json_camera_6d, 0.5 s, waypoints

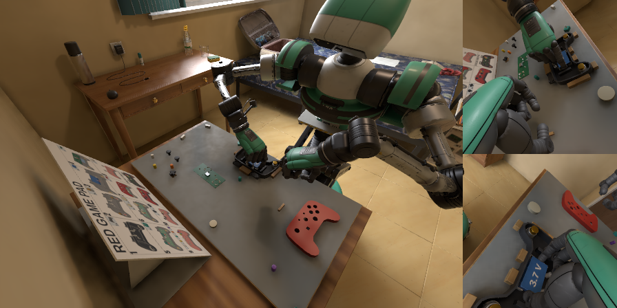R 86 26 764, 2 75 66, 73 45 -52, 32, tips 15 14 124, 14 77 125, 6 46 63, -10 43 56, -22 42 51. L 184 67 590, 1 74 67, 84 35 -41, 11, tips 18 -29 107, 18 -65 108, 7 -44 74, -10 -40 66, -21 -39 59. Base. Camera 564, -2 -74 -67
{"right": {"position": [0.086, 0.026, 0.764], "rotation": [0.685, -0.491, 0.538, 0.728, 0.446, -0.520], "gripper": 0.032, "thumb": [0.015, 0.014, 0.124], "index": [0.014, 0.077, 0.125], "middle": [0.006, 0.046, 0.063], "ring": [-0.010, 0.043, 0.056], "little": [-0.022, 0.042, 0.051]}, "left": {"position": [0.184, 0.067, 0.590], "rotation": [0.541, -0.570, 0.619, 0.841, 0.353, -0.410], "gripper": 0.011, "thumb": [0.018, -0.029, 0.107], "index": [0.018, -0.065, 0.108], "middle": [0.007, -0.044, 0.074], "ring": [-0.010, -0.040, 0.066], "little": [-0.021, -0.039, 0.059]}, "base": [0.000, 0.000, 0.000]}

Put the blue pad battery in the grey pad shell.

{"right": {"position": [0.086, 0.020, 0.758], "rotation": [0.685, -0.491, 0.538, 0.728, 0.446, -0.520], "gripper": 0.034, "thumb": [0.015, 0.014, 0.124], "index": [0.014, 0.078, 0.125], "middle": [0.006, 0.046, 0.062], "ring": [-0.010, 0.042, 0.056], "little": [-0.022, 0.042, 0.050]}, "left": {"position": [0.184, 0.067, 0.590], "rotation": [0.541, -0.570, 0.619, 0.841, 0.353, -0.410], "gripper": 0.011, "thumb": [0.018, -0.029, 0.107], "index": [0.018, -0.065, 0.108], "middle": [0.007, -0.044, 0.074], "ring": [-0.010, -0.040, 0.066], "little": [-0.021, -0.039, 0.059]}, "base": [0.000, 0.000, 0.000]}
